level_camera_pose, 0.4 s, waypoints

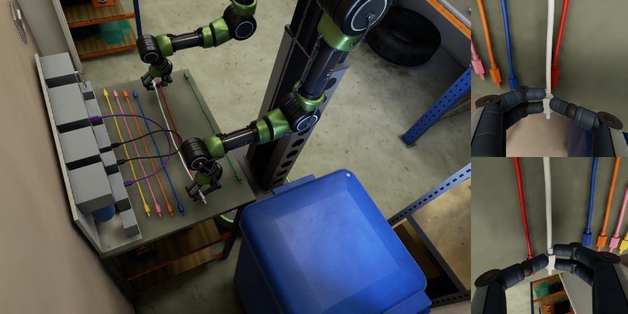R -197 1051 974, -28 96 4, -88 -24 -42, 5, tips 0 -10 126, 12 12 131, -12 12 131. L 25 1053 490, -14 96 -24, 89 23 39, 5, tips 0 8 126, 12 -13 129, -12 -13 131. Base. Camera 1084, 12 84 53, 99 -14 0
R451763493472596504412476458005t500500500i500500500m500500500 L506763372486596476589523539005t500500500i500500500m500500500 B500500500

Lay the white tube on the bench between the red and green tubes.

R469766503478597505411482458000t500518486i500481487m500480487 L525766383490597478589518542000t500482485i500516490m500521487
